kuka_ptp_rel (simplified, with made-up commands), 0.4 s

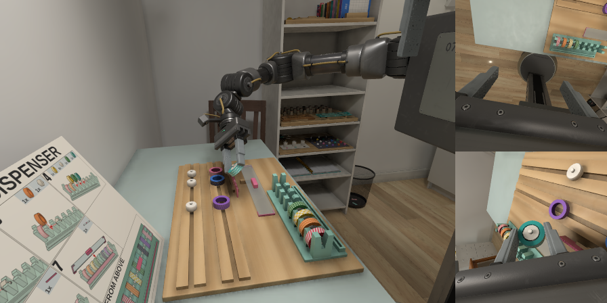R joints 84 46 -95 93 -39 30 -68, 564 -156 118, 0 80 -60, 58 -49 -65, 44. L joints 157 25 -117 122 -60 53 -173, 365 174 391, 0 0 -100, 0 -100 0, 110. Torso joints 703. Camera 607 422 389, -4 -93 -37, -100 6 -4

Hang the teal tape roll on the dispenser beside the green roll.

R: PTP_REL {A1 -2.55, A2 1.68, A3 6.67, A4 13.00, A5 -4.11, A6 -10.85, A7 46.13}
R: GRIP(29.9)
L: PTP_REL {A1 -0.21, A2 0.08, A3 0.03, A4 0.28, A5 0.15, A6 -0.32, A7 0.27}
SET_torso({t1 2.0})
